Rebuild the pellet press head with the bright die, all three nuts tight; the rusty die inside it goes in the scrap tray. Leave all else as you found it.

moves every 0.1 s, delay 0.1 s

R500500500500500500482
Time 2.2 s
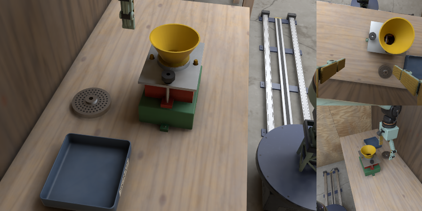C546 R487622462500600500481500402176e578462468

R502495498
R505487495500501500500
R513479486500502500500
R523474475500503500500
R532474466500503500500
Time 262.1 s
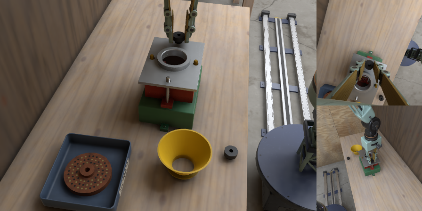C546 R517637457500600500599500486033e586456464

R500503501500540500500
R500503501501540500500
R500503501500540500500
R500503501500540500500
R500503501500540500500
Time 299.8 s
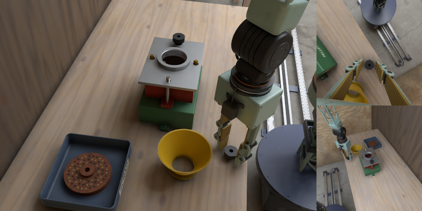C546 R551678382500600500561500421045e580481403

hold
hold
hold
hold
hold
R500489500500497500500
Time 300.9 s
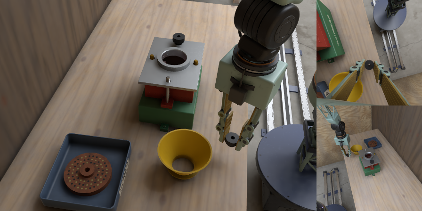C546 R549660383500600500588500453034e589468412

R488466509500462500500
R485467510500463500500
R483470512501464500500
R482472514501464500500
R479475515501464500500
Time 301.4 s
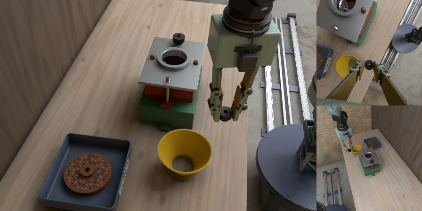C546 R541643389500600499598500522034e596459424

R478476517501464500500
R477480518501465500500
R477482519501465501500
R475485519500466501500
R474487519501466501500
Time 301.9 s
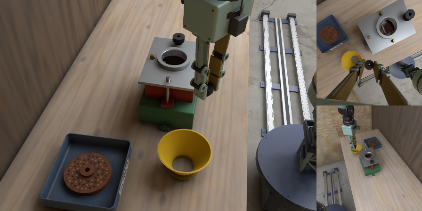C546 R528632399500600499562500578034e596456433

R473490520501466501500
R474493520501466501500
R473496521500466501500
R471501522500467501500
R473507520501471501500
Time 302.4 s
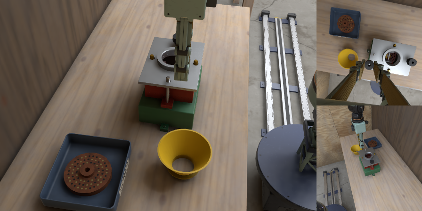C546 R513628410501600499503501600034e589458440

R483512513501482501500
R493514506
R498508501501499502500
hold
hold
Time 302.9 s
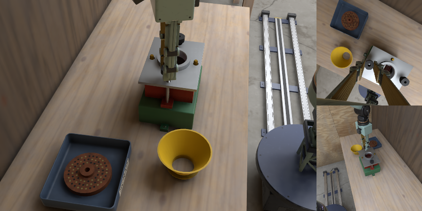C546 R508633414500600500486500599034e584462440

hold
R501503500
R501506500
R500508500
R500508500
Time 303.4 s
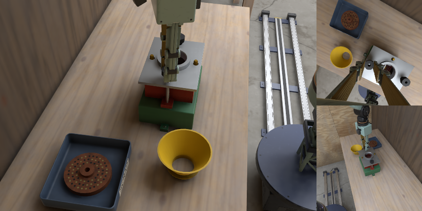C546 R509635414500600500486500599034e583463440

R500507500
R500506500
hold
hold
R500503500500517500500
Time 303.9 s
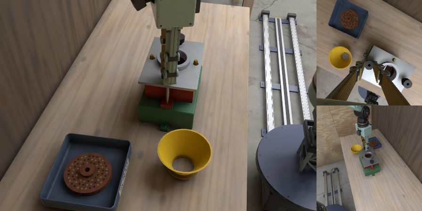C546 R509637414500600500486500599034e582463440

R500503500500533500500
R499503500500539500500
R499503500500540500500
R499503500500540500500
R500503500500540500500
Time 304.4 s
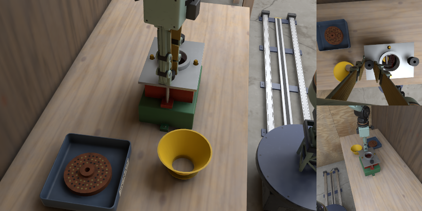C546 R509637413500600500553500585034e582463440

R500503500500540500500
R500503501500540500500
R500503501500540500500
R500503501500540500500
R500503501500540500500
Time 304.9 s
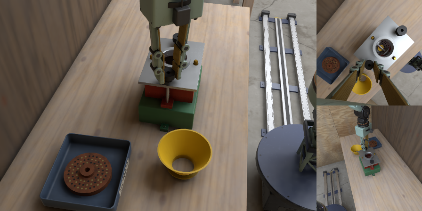C546 R509637413500600500597500525034e582463440

R500503501500540500500
R500503501500540500500
R500503501500539500500
R500503501500540500500
R500503501500540500500
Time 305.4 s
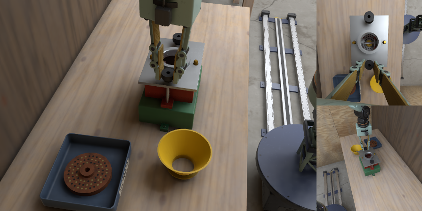C546 R508637413500600500588500453034e582463440

R500503501500540500500
R500503501500540500500
R500502501500540500500
R500502501500540500500
R500502500500540500500
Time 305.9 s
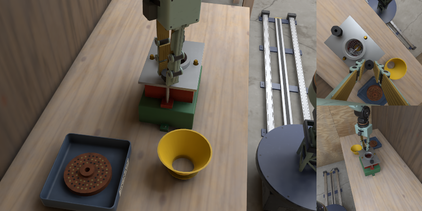C546 R508637414500600500531500405034e582463440

R500502500500540500500
R500502500500540500500
R500502501500540500500
R500502500500540500500
R500502500500540500500
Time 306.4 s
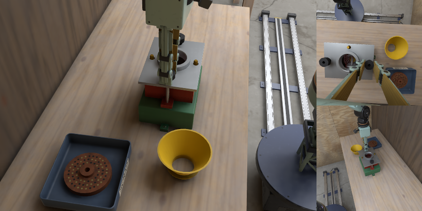C546 R508637414500600500458500409034e582463440

R500502500500540500500
R500502500500539500500
R500502500500539500500
R500502500500540500500
R500502500500540500500
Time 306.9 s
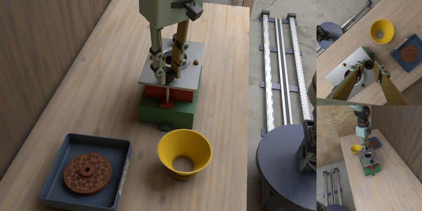C546 R508637414500600500407500463034e582463440

R500502500500540500500
R500502500500540500500
R500502500500540500500
R500502500500540500500
R500502500500540500500
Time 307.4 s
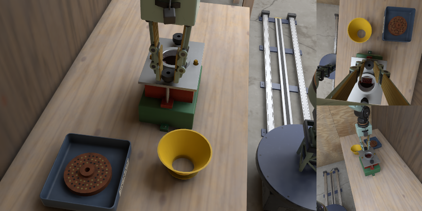C546 R509637414500600500407500536034e582463440

R500502500500540500500
R500502500500540500500
R500502500500537500500
R500502500500523500500
hold
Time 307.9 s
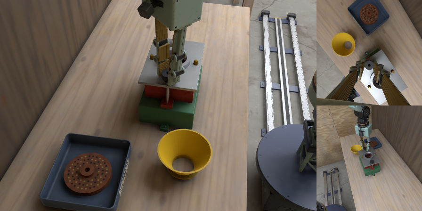C546 R509637414500600500448500585034e582464440

hold
hold
R499502500500501500510
hold
R500502500500500500500
hold
